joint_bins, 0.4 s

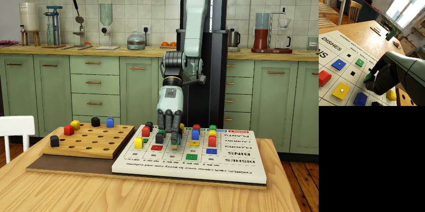R joints 0 15 94 3 -71 -4, 683 27 77, 1 1 -100, 100 6 1, 10, tips 19 35 148, 21 74 150, 8 54 76, -13 51 68. Torso joints 648. Camera 1775 248 463, -94 -23 -25, -24 97 1

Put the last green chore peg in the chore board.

127 129 125 126 129 128 0 128 128 128 128 128 128 128 128 128 128 128 128 128
